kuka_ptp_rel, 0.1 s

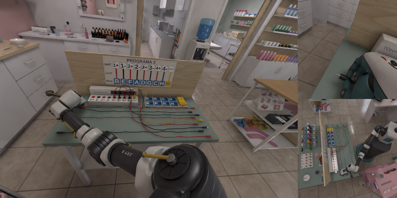R joints 55 8 52 -18 -61 65, 732 -368 24, 34 15 -93, 51 -86 5, 0, tips 18 37 105, 19 57 107, 7 44 67, -10 40 60, -21 40 54. Torso joints 244. Base. Head -62 34. Camera 97 -82 574, 31 -73 -61, -88 -46 11

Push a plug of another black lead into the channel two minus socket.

PTP_REL {A1 1.66, A2 -0.31, A3 -1.00, A4 -2.29, A5 -0.79, A6 -5.51}
SET_thumb({thumb_x 0.0, thumb_y -4.1, thumb_z 3.1})
SET_index({index_x -1.1, index_y 2.9, index_z 4.1})
SET_middle({middle_x 0.0, middle_y 0.0, middle_z -0.9})
SET_little({little_x 0.0, little_y 0.5, little_z -1.4})
